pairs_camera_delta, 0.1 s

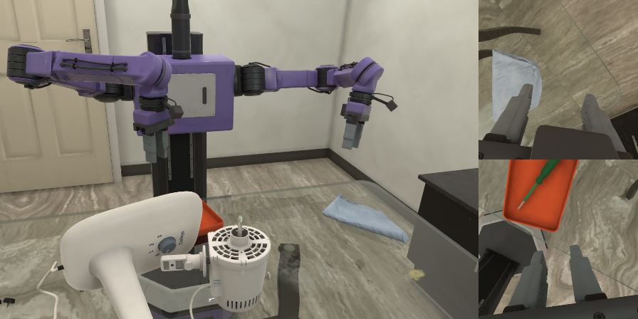R -210 -12 965, -3 92 39, -53 32 -79, 29. L 334 -46 1136, -16 97 21, 53 -9 84, 60. Camera 1300, 3 -92 -40

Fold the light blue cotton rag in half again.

done
